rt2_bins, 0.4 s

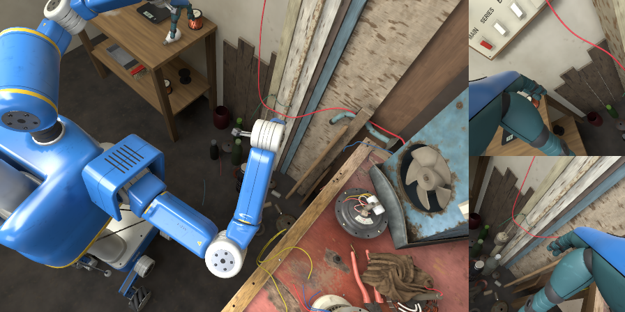R 407 -486 966, 0 0 -100, 100 0 0, 96, tips 15 -12 123, 21 106 124, 4 106 125. L 627 -8 1052, 0 0 -100, -100 0 0, 96, tips 15 12 123, 21 -106 124, 4 -106 125. Base. Camera -66 -595 1740, 42 21 -88, 50 -86 4

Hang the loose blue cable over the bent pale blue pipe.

0 128 128 128 128 128 128 0 128 128 128 128 128 128 128 128 128 128 128 128 128 128 128 0 128 128 128 128 128 128 128 128 128 139 148 117
